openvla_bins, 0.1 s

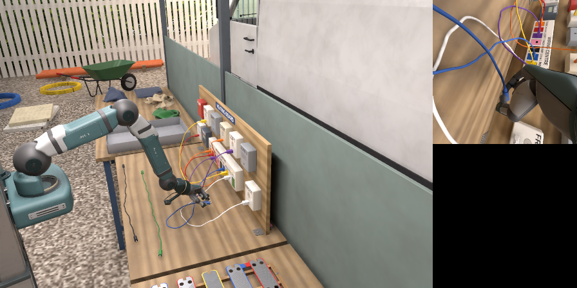R -35 273 1592, 72 70 6, 25 -33 91, 2, tips 18 34 105, 19 58 108, 7 45 63. Base. Camera 964, -4 -91 -40

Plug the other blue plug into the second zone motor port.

133 114 118 116 124 126 0 128 128 128 128 128 128 128 128 128 128 128 128
